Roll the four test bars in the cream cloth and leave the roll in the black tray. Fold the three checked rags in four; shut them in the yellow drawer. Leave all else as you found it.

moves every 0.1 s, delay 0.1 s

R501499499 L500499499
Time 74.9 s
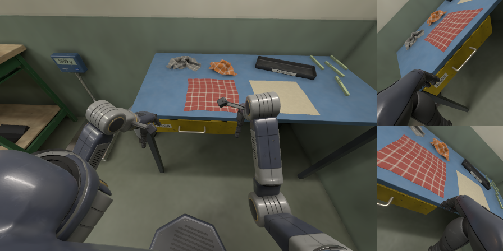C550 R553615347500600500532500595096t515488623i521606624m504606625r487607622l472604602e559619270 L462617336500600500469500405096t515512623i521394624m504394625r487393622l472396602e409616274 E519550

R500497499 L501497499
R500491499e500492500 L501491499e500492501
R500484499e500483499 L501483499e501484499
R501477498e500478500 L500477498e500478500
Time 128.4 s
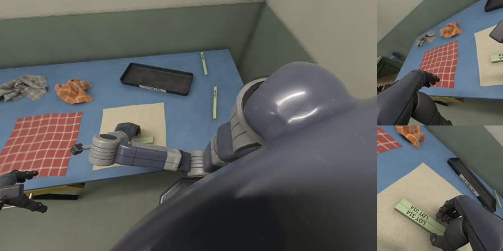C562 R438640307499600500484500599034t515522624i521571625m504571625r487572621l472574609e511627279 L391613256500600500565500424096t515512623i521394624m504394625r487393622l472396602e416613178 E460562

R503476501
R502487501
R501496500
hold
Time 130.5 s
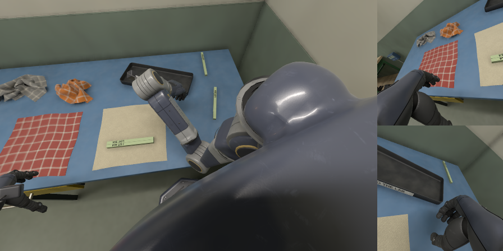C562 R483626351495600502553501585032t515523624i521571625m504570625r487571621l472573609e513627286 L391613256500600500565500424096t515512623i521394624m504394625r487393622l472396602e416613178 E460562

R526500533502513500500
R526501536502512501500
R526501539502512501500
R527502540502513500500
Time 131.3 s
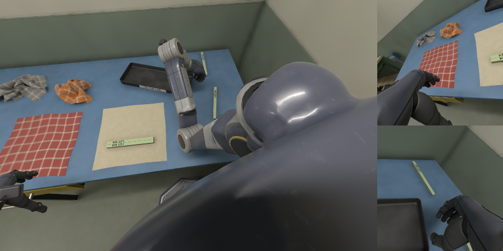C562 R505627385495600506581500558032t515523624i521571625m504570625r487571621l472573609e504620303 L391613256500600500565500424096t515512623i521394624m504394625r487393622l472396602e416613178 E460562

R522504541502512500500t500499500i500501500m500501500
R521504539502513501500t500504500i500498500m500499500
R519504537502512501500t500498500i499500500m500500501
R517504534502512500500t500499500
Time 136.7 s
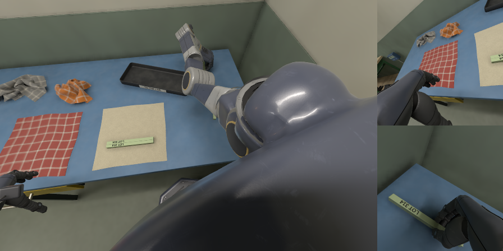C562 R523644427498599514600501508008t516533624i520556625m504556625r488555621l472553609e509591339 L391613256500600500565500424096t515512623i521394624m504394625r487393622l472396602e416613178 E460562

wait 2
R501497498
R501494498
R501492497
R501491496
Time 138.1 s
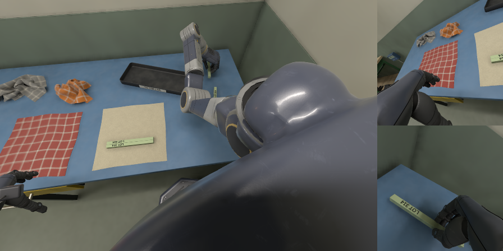C562 R531637414499599514600500506008t516533624i520557626m504556625r488555621l472553609e506603329 L391613256500600500565500424096t515512623i521394624m504394625r487393622l472396602e416613178 E460562

R516496461500501500500
R513497462500502500500
R510499464
R507500466500501500500
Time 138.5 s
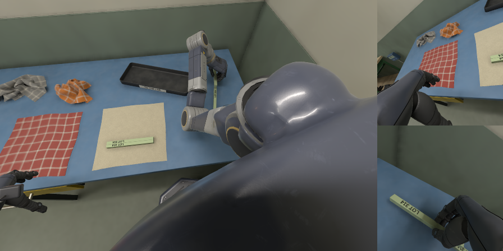C562 R537636397499599514600501504008t516533624i520557626m504556625r488555621l472553609e507614317 L391613256500600500565500424096t515512623i521394624m504394625r487393622l472396602e416613178 E460562

R505500467500502500500
R505500467
R505500466499501500500
R505501466499501500500
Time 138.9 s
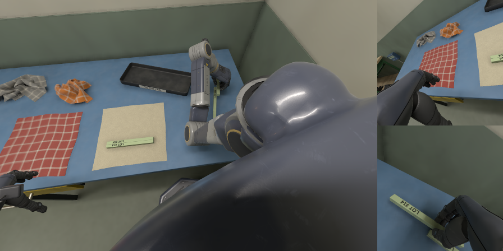C562 R539636382499599515600501503008t516533624i520557626m504556625r488555621l472553609e510621306 L391613256500600500565500424096t515512623i521394624m504394625r487393622l472396602e416613178 E460562

R504502466500502500500
R504502466
R504502465500502500500
R504503465
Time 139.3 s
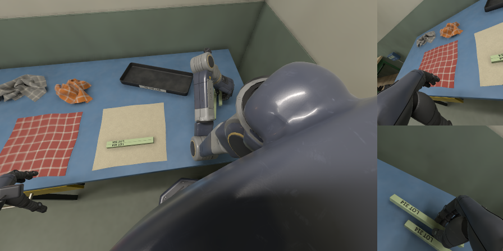C562 R541637367500599515600500500008t516533624i520557626m504556625r488555621l472553609e515626294 L391613256500600500565500424096t515512623i521394624m504394625r487393622l472396602e416613178 E460562

R502505465499501500500
R502505468499501500500
R502502480
hold
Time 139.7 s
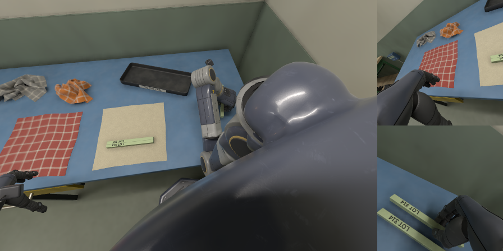C562 R542639353500599514600500498008t515533624i520557626m504556625r488555621l472553609e524630282 L391613256500600500565500424096t515512623i521394624m504394625r487393622l472396602e416613178 E460562

hold
hold
hold
hold
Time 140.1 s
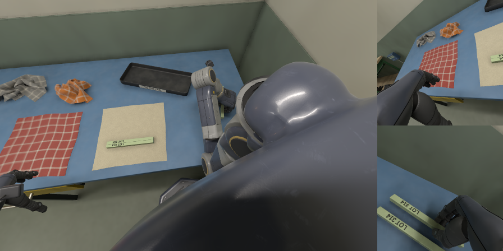C562 R542639353500599514600500499008t515533624i520557626m504556625r488555621l472553609e526630281 L391613256500600500565500424096t515512623i521394624m504394625r487393622l472396602e416613178 E460562

R501500499
Rt500526490i500482492m501493497
R501500500
hold
Ri497485493
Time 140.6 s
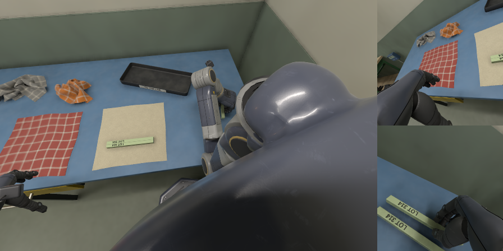C562 R542639353500599514600500499008t515532624i523555625m504556625r488556621l472553610e526630281 L391613256500600500565500424096t515512623i521394624m504394625r487393622l472396602e416613178 E460562

hold
R501502500501501500500
R502507500501503500500
R503509500500504500500
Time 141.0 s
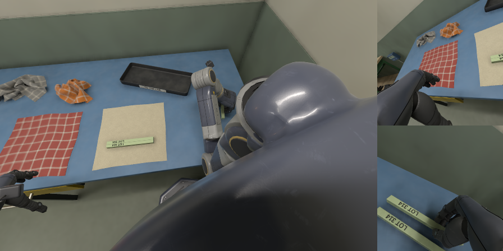C562 R542640353500599515600500497008t515533624i521556625m504556625r488556621l472553609e526630280 L391613256500600500565500424096t515512623i521394624m504394625r487393622l472396602e416613178 E460562

R503508500500504500500
R502506500500503500500
R501503500500503501500
R501502500500503501500t501514496i500491497m500496498r500499499
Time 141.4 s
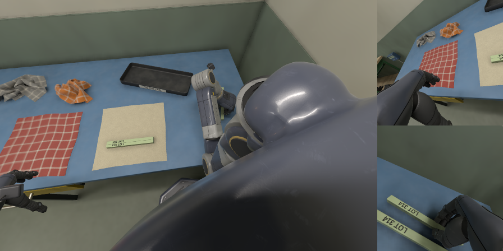C562 R543644353501599514600500492008t515533624i521556625m504556625r488556621l472553609e526630280 L391613256500600500565500424096t515512623i521394624m504394625r487393622l472396602e416613178 E460562

Rt500499500i500499500m500499500r500499500
Rt500499500i500502500m500502500r500502500l500502500
Rt500498500i499503500m500503500r500503500l500503500
Rt500498500i500504500m500504500r500505500l500505500
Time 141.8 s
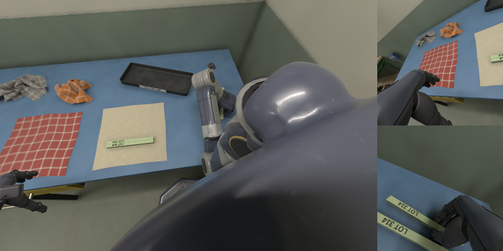C562 R543644353501599514599501490012t515530625i521558625m504557625r488557621l472554609e526630281 L391613256500600500565500424096t515512623i521394624m504394625r487393622l472396602e416613178 E460562

Rt500496500i500506500m500507500r500507500l500509500
Rt500498500m500507501
Rt500501500m500507501l500507500
Rl500505500
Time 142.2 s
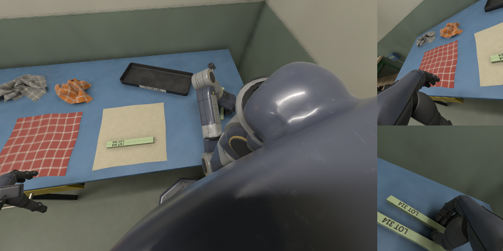C562 R543644353501599514599501490021t515527625i521564625m504563625r488564621l472563609e526630281 L391613256500600500565500424096t515512623i521394624m504394625r487393622l472396602e416613178 E460562

hold
Rm499503500
Rm499502500
hold
Rm500500501
hold
R501498499t500498500i500502500m500501501r500502500l500502500
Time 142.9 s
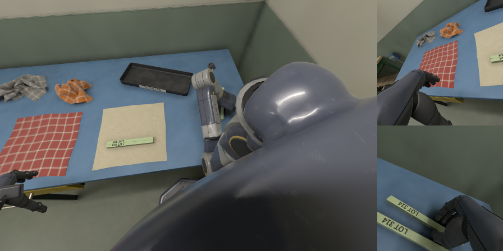C562 R543644353501599514599501490021t515529625i521564625m504566625r488565621l472567609e526630281 L391613256500600500565500424096t515512623i521394624m504394625r487393622l472396602e416613178 E460562

R501494500
R501491500t500497500i500503500m500502500r500503500l500503500
R500490500m500501500
R500492500t500497500i500503500m500502500r500503500l500503500
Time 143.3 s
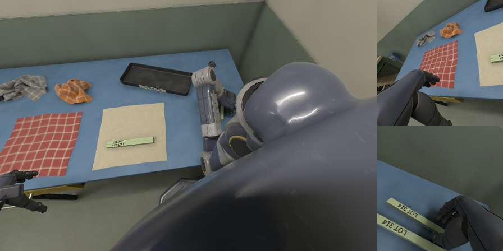C562 R543641353501599514599501490026t515527625i521567625m504568626r488567621l472569609e524630282 L391613256500600500565500424096t515512623i521394624m504394625r487393622l472396602e416613178 E460562

R501494500
R501496501t500496500i500505500m500504500r500505500l500505500
R500498502499500500500
R499500503498500500500t501494500i500505500m500505500r500505500l500505500
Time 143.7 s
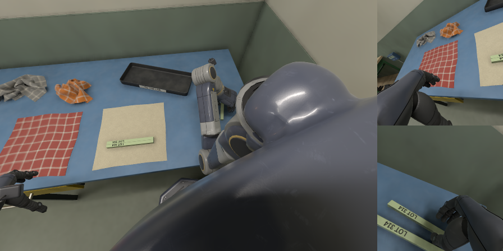C562 R543639354501599514599501490033t514523625i521571625m504571626r488572621l472574610e523630283 L391613256500600500565500424096t515512623i521394624m504394625r487393622l472396602e416613178 E460562

R498500504498500500500e489498506
R498499505498500500500t500494500i500505500m500505500r500505500l500505500
R497499506498500500500i500504500
R497500506t500494500i500506500m500506500r500506500l500506500
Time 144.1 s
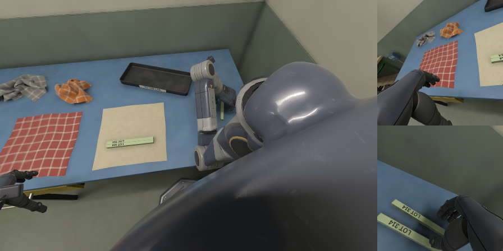C562 R542638356501599511599500490044t515517625i521576626m504577626r488577621l472579610e519629286 L391613256500600500565500424096t515512623i521394624m504394625r487393622l472396602e416613178 E460562

R497500506498500500500
R497499506t500494500i500506500m500506500r500506500l500506500
R497499506498500501500
R497500505t500494500i500506500m500505500r500506500l501502500
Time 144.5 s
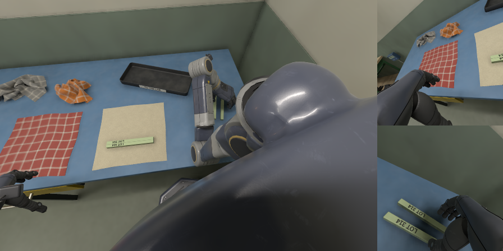C562 R540638359501600508599500490057t515511625i521583626m504583626r487583621l472586610e516627290 L391613256500600500565500424096t515512623i521394624m504394625r487393622l472396602e416613178 E460562

R498500504498500500500i500504500r500504500l500503499
R498500503498500500500t500494500i500505500m500506500r500505500l500504499
R499500502
R500500501499500500500l500502499e494497502
